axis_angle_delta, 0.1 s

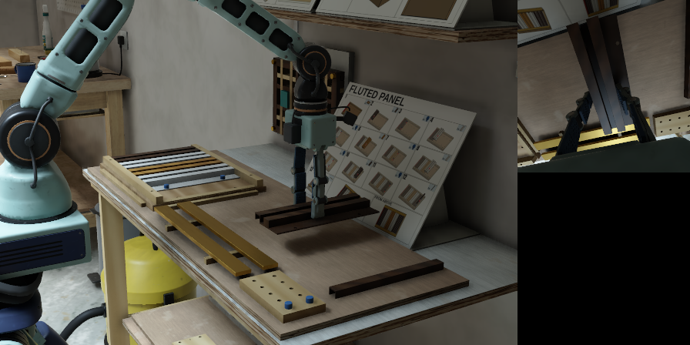R 522 -170 952, 0 -1 -100, 0 -100 1, 53. Base. Camera -220 -1288 1418, 47 83 -29, 87 -49 0

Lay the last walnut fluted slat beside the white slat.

position: -1.1 5.0 0.5; rotation: 0.72 -0.69 -0.03 0.5; gripper: 4.0
